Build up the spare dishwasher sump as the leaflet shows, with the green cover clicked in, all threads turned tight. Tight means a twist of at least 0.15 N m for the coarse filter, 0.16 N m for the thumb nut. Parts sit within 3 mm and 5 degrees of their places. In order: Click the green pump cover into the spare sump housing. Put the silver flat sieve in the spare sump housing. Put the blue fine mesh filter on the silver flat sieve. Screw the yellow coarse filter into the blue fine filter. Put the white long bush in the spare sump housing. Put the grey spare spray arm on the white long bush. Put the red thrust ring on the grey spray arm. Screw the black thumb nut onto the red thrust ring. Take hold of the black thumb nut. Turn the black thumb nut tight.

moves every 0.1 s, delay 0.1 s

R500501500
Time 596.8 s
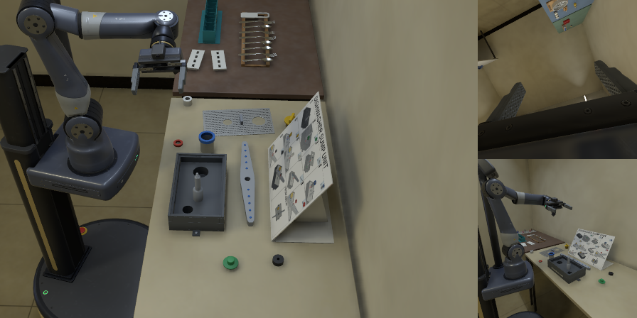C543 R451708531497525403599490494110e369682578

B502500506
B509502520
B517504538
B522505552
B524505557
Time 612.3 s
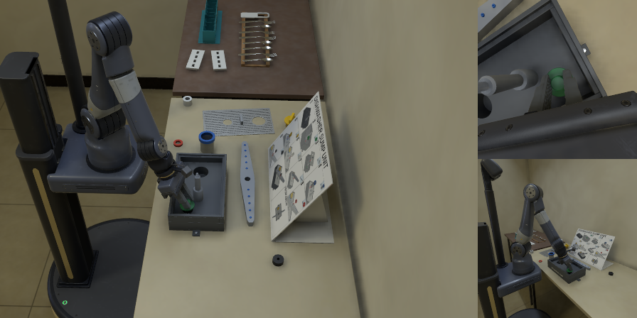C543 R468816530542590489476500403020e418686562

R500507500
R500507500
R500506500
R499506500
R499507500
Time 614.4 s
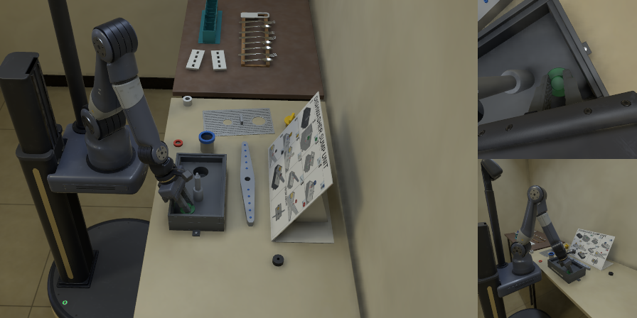C543 R468820530542590489475499403020e422688558

R500501500500500500500
hold
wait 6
R500501500500500500518
hold
hold
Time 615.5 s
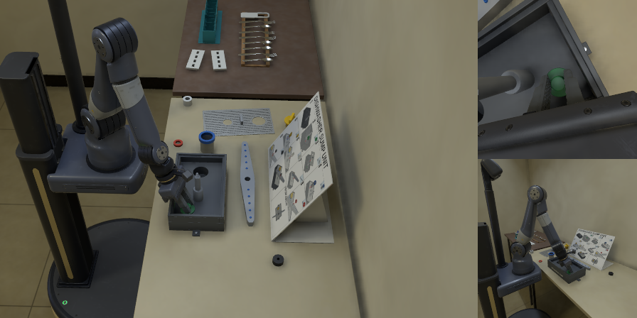C543 R468820530542590489475499403027e422688558

hold
hold
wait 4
R500502500501500500500
hold
hold
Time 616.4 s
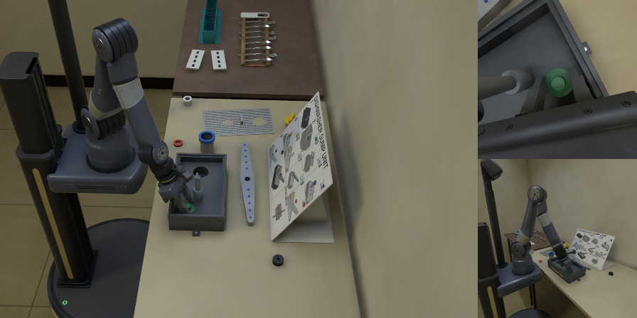C543 R468820530542590489475500403038e422688558

R500500500
R500494501
R500485501
R500476502500500499500
R501469503
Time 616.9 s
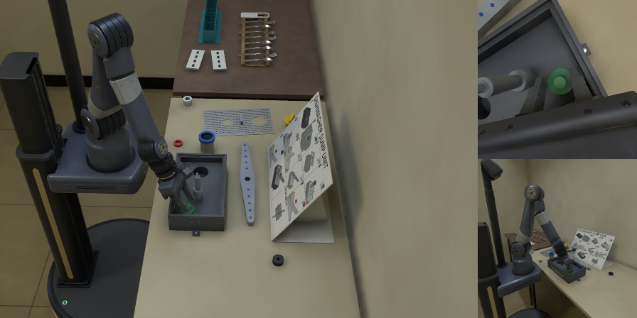C543 R468815530542590489476500403038e419687561

R502461508
R504457513
R506458522
R509462530
R515466541
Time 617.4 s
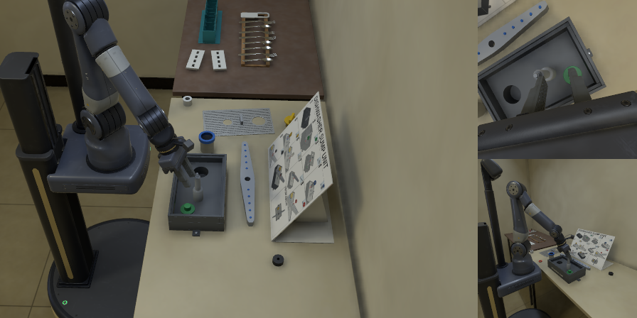C543 R469793537542590489475499403038e400681581

R515476545
R516486547
R517492550501500500500
R517498552
R517503551
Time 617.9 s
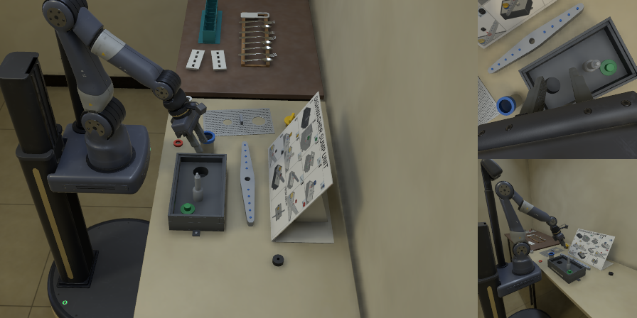C543 R478782563542590488475499403038e385682587

R518507552
R518509553
R518512553501500500500
R517514553501502500500
R516515550501509501500
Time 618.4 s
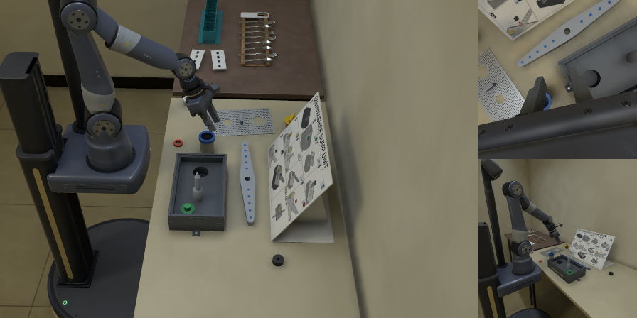C543 R487785589542590488474499403038e395681583

R515515546501516501500
R514515544501521501500
R514515545502525502500
R514515545502528502500
R514516545502530501500
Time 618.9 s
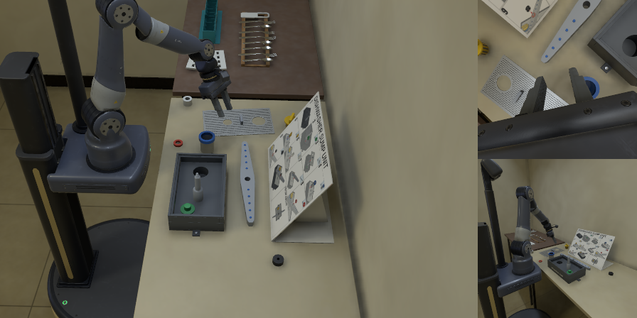C543 R496793618533591475441499419038e418684596

R514516545502530501500
R514517546502530501500
R514519547502530501500
R514521546503528500500
R514523542503524500500
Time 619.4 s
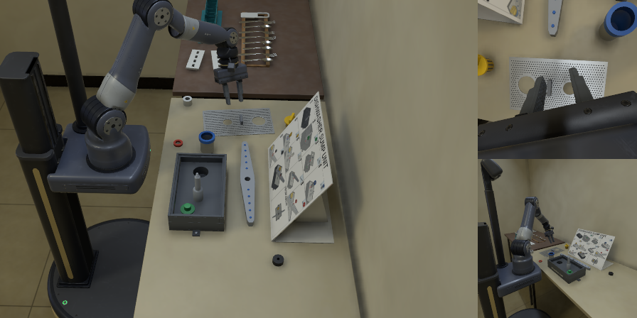C543 R503802644513592464406499465038e439699618

R512525536502519500500
R509525520501512500500
R505522505501507499500
R501513499
hold
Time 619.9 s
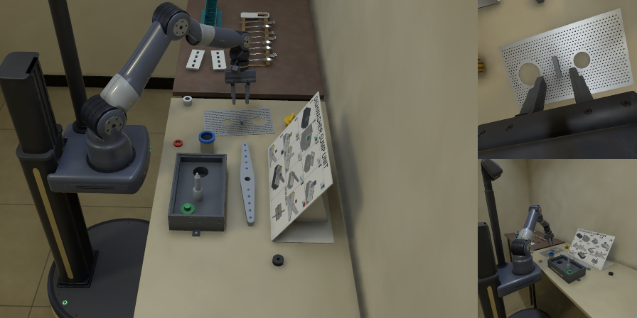C543 R508815656503593464400500491038e451714630

R500500499
hold
hold
hold
R500500499
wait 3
R500507498
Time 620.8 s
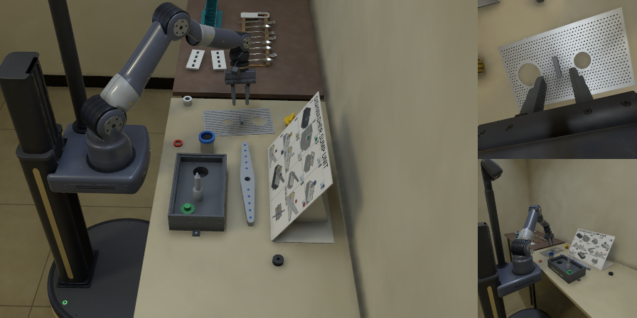C543 R508815656504593464400500490038e451714630

R501514497
R502522495
R502526493500501500500
R501526492
R501521493
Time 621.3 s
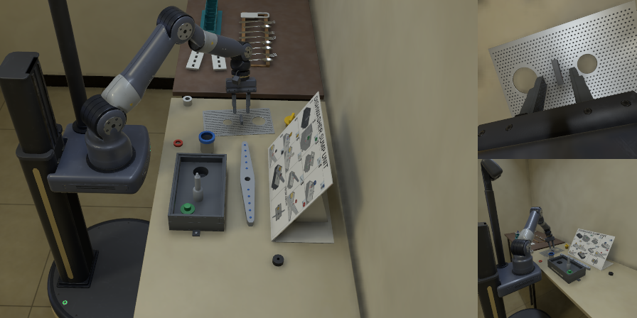C543 R509825653503593464400500491038e454718631

R500515494
R500509496
hold
R500502499
R500501499500500500462
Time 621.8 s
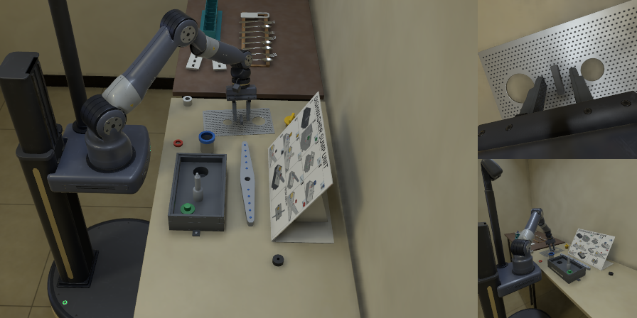C543 R509830651503593464400500491038e456721631

hold
hold
R499500500
hold
hold
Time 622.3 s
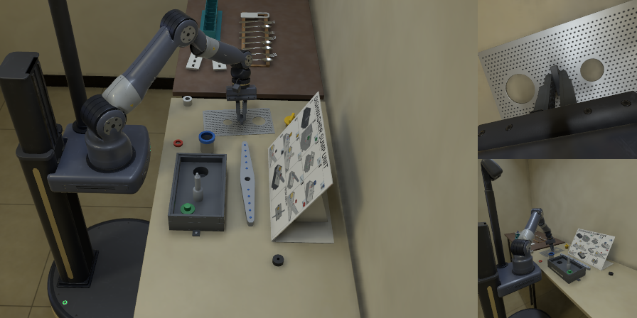C543 R509830651503593464400500491010e456721631

hold
hold
R500489499500498500500
R500476498500497500500
R499462497500494500500
R498452493500490500500
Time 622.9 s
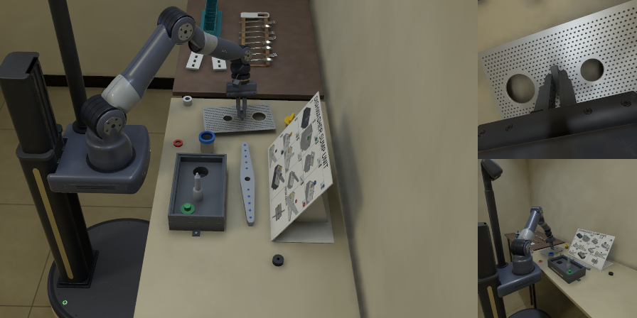C543 R509823651505593464401500488010e454718630

R496448488500488500500
R493448481500486501500
R490452474500484501500
R489457468500483500500
R486464462500482500500
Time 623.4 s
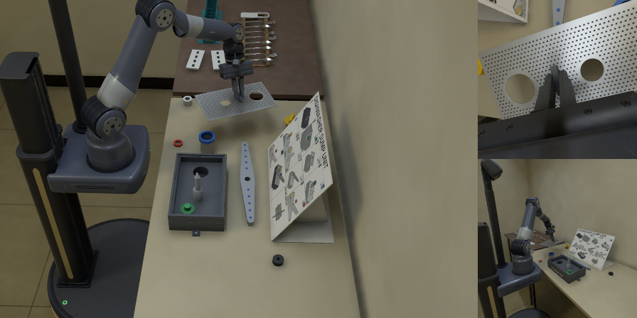C543 R506795641514593467408500461010e441700617

R484471457500482500500
R483478454499481500500
R482484452499480500500
R481489450500480500500
R482493451500481501500
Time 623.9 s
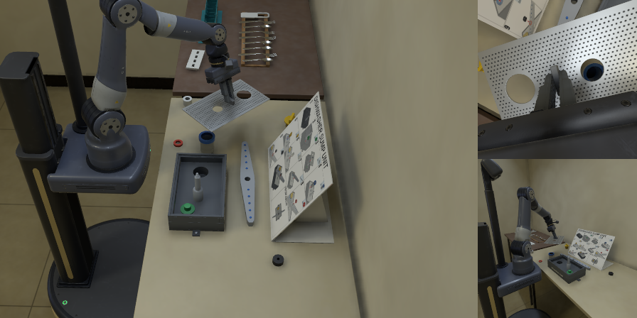C543 R498782619525593473426501433010e420685597

R482497452499481501500
R482499454499481500500
R482500455500482500500
R483501456500483500500
R484502458499484500500
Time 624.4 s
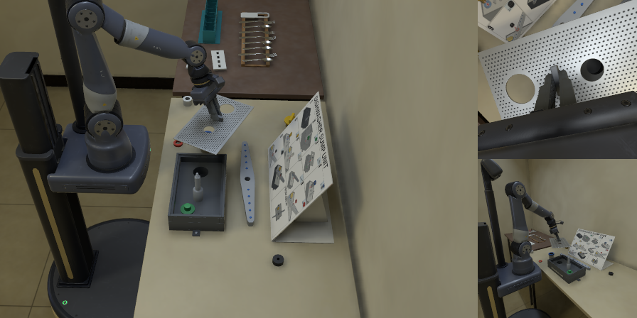C543 R489780593532593484454501411010e399681584

R484503460499486500500
R485504461499487501500
R486505462499487501500
R486507463499488500500
R485511463500489500500
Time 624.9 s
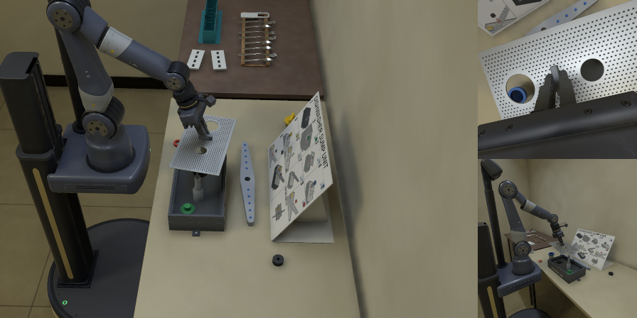C543 R480781570535593493480500402010e388682585

R487521468500489500500
R491531476499490500500
R495539487499494501500
R498542495499497501500
R499535499
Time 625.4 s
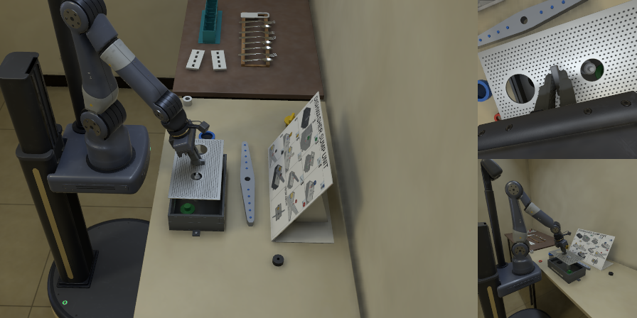C543 R474794555536593499497500400010e398681583

R499525500
R499513501
hold
R500500500
hold
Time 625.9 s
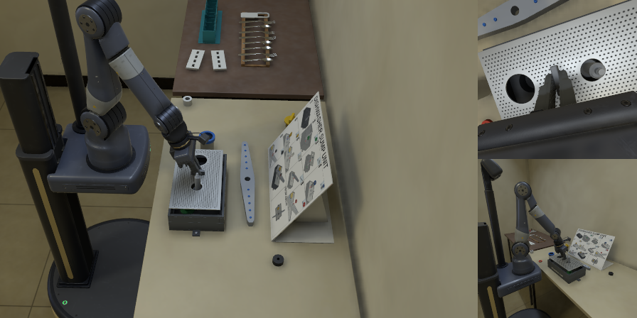C543 R474806555536593499498500400010e409682578

hold
R501502501
R502504501
R502508501
R501511501
R500511501
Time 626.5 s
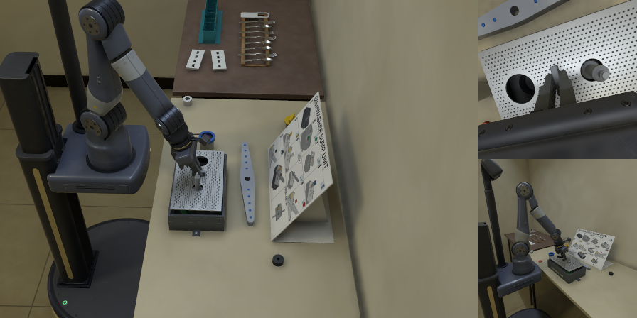C543 R475807555536593499498500400010e411682577

R500508500
hold
hold
hold
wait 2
R500502500
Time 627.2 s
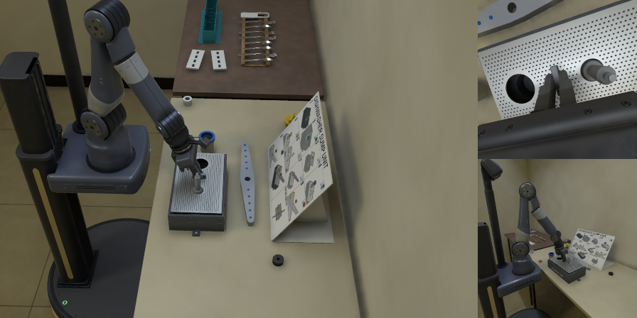C543 R475811556536593499498500400010e415683575

hold
hold
hold
R499501500
R499503500
R499505500
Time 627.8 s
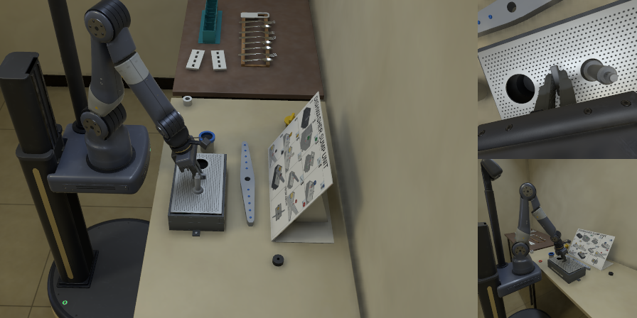C543 R475811556536593499498500400010e415683575

R500506500
R500505500
R500504500
R499504500
hold
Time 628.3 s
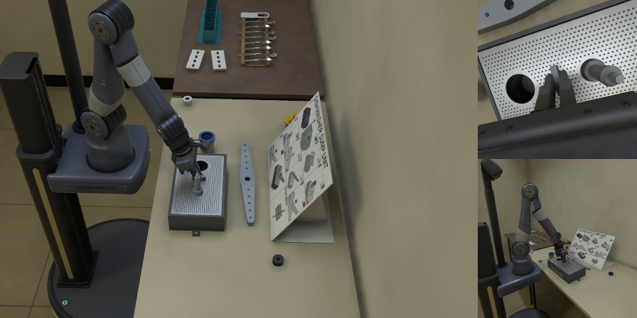C543 R475814556536593499498500400010e418684574

hold
hold
R500502500500500501519
hold
hold
hold
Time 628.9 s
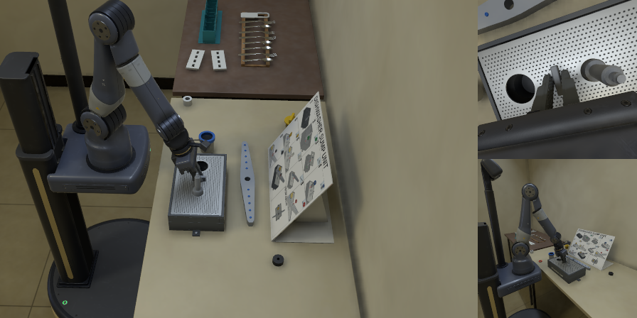C543 R475814556536593499498500400020e418684574

hold
hold
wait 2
R500491500
R500480503
R498471514500499500500
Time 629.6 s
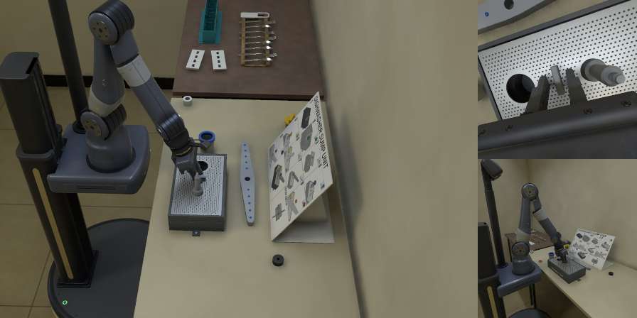C543 R475812556535594499498500400029e416684575

R496468528500498500515
R495473540500497500500
R494480549500496500532
R494487553501496501500
R494491555501496501530
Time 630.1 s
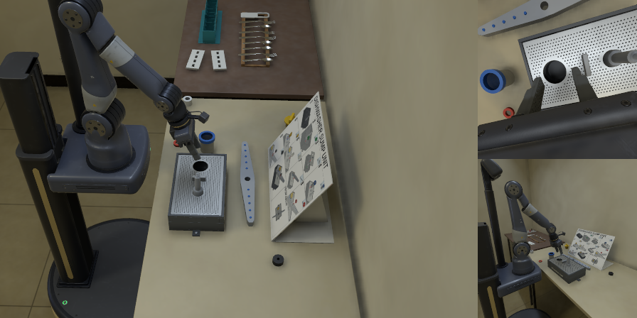C543 R473797573535594500503499400050e394681584

R496496555501497500500
R497500555501497500500
R500508549501497501500
R503516541501497501500
R506520526
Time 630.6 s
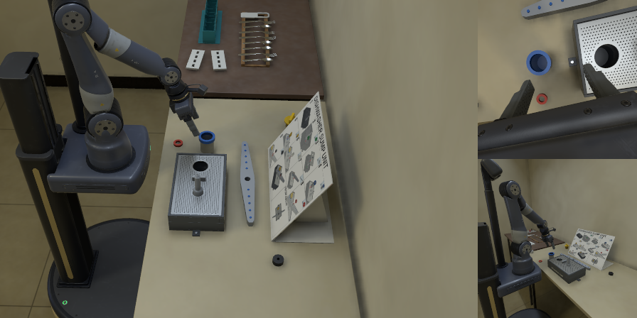C543 R471794600535594502508499400080e392681582

R506519511
R504513503
hold
hold
hold
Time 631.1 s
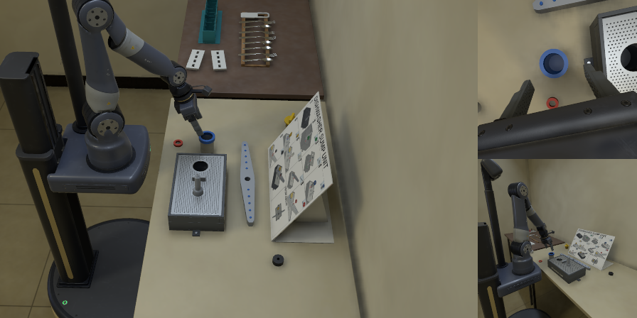C543 R473802609534594503510500400080e404681586

R503507501
R507513503
R510520505
R512524505
R511525504
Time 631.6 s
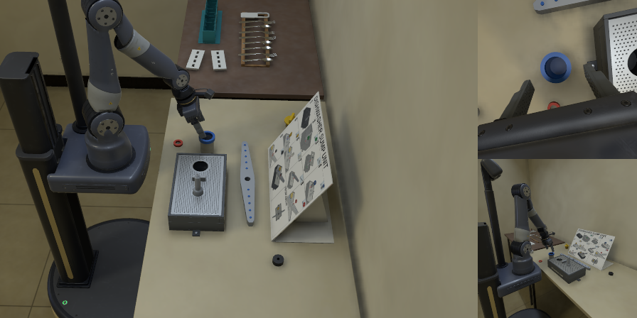C543 R476807611534594503510500400080e411682589

R508522502
R505516500
R503509500
R501504500
hold
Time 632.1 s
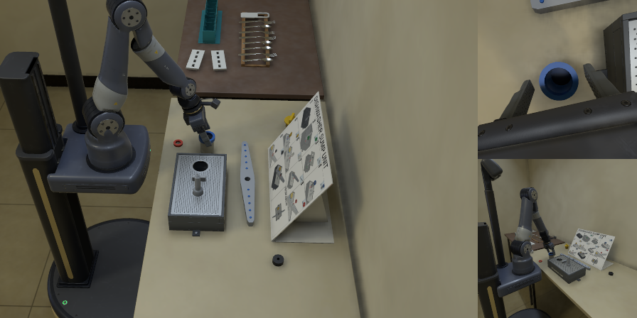C543 R480817612534594503510500400080e425686595

hold
R500501499500499500460
R500501499500499500460
R500501500500500500460
R500501500500501500460
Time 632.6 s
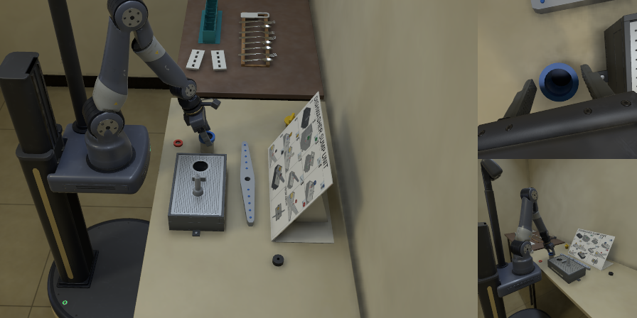C543 R480817612534594504511500401068e425686595

R500501500500500500460
R499501500500500500490
R499501500500500500490
R500501499500500500490
hold
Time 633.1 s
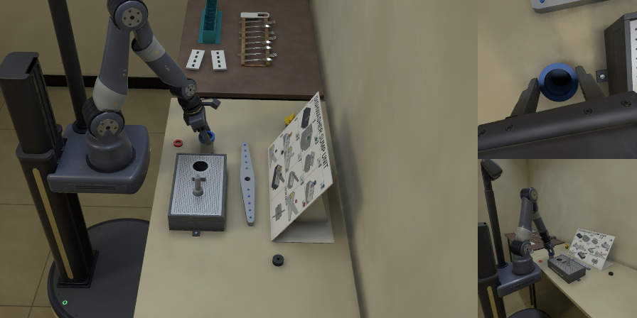C543 R480817612534594503510500400057e425686595

R500501500
hold
hold
hold
R500492499500501500500
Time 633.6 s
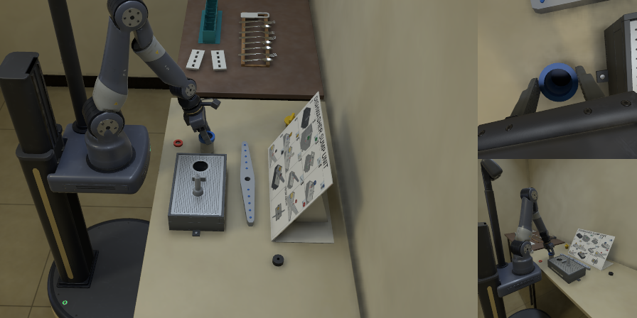C543 R480817612534594503510500400057e425686595

R500481498500503500500
R499468495500507500500
R499459490500512500500
R497457479500516500500
R496461468500519500500
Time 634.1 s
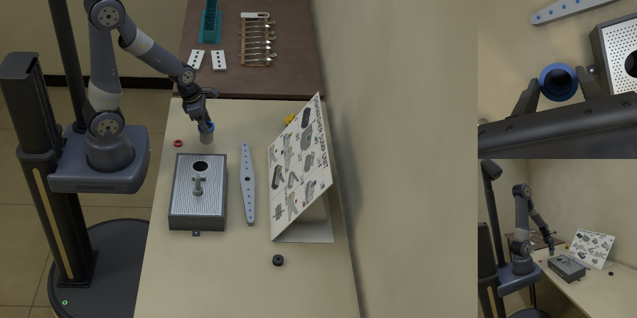C543 R480801608534594499496500400057e411682589

R495470458500521500500
R495479451499523500500
R494488447499522500500
R494497448499520500500
R494510456499517500500
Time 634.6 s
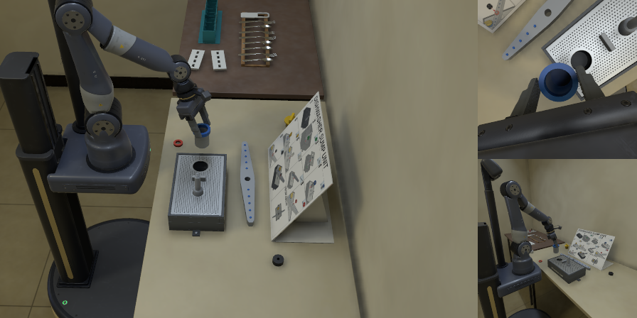C543 R477788584531594486458501409057e392681582

R496522468499512500500
R498525482499507500500
R499520494500503500500
R499512499500501500500
R500504500
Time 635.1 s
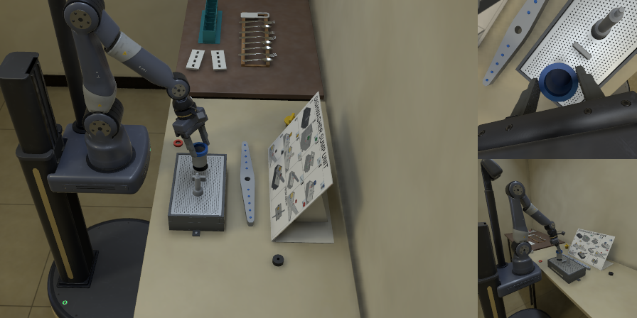C543 R475797572528594481444500417057e398681583

hold
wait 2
R501503500
R501504501
R501505501
R501505501
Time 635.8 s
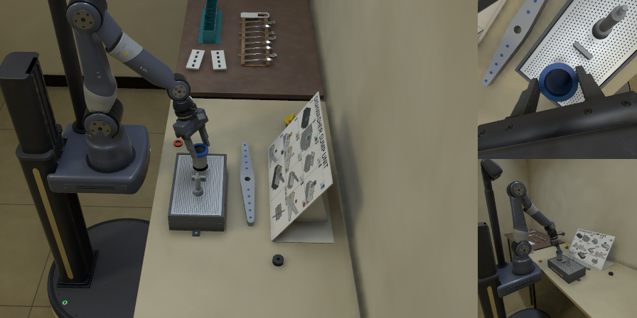C543 R476798572529594481444500417057e400681583

R501505500
R500505500
R500505500
R500505500
R500505500
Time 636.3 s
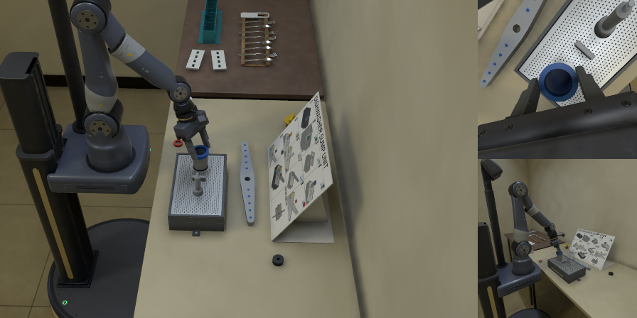C543 R476800572529594481444500417057e403681584

R499505500
hold
hold
hold
R500506500
R500511500
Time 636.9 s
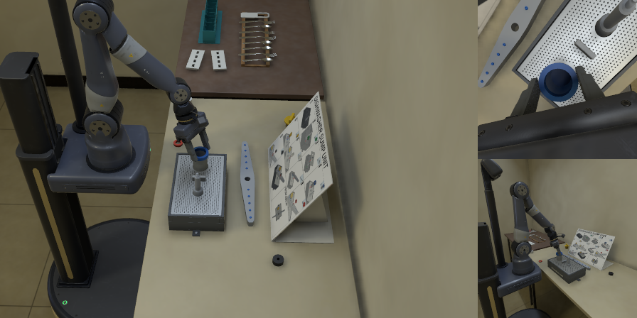C543 R476802572528594481444500417057e405681584

R500517500
R500521500
R500521500
R500518500
R500513500
